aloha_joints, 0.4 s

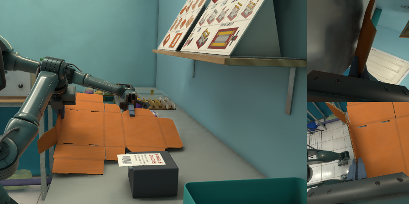R joints 41 29 -38 128 -104 95 -14, 343 -29 118, 1 59 -80, 100 -2 -1, 3. L joints 73 28 -86 46 -21 70 -3, 601 81 84, -2 -96 -29, 9 -29 95, 3. Torso joints 323. Base. Camera 460 -1040 361, 19 96 -19, 98 -19 4
[1.273, 0.482, -1.501, 0.800, -0.370, 1.214, -0.050, 0.02, 0.720, 0.505, -0.664, 2.241, -1.819, 1.654, -0.246, 0.02, 0.323, 0.000, 0.000, 0.000]

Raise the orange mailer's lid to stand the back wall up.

[1.275, 0.460, -1.485, 0.760, -0.343, 1.240, -0.268, 0.00, 0.743, 0.481, -0.709, 2.209, -1.855, 1.672, -0.240, 0.00, 0.322, 0.000, 0.000, 0.000]
